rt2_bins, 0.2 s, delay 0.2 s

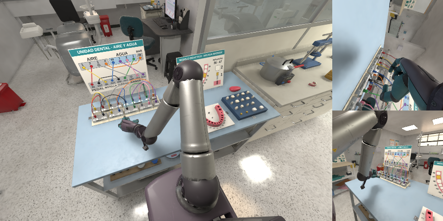R 536 184 938, 91 -14 -39, 17 99 3, 24, tips 17 19 106, 17 74 108, 6 43 74, -10 41 65, -22 39 59. Base. Camera 15 128 1605, 60 -21 -77, -33 -94 0

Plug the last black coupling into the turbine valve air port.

1 128 128 128 128 128 128 189 128 128 128 128 128 128 128 128 128 128 128 128 128 128 128 128 128 128
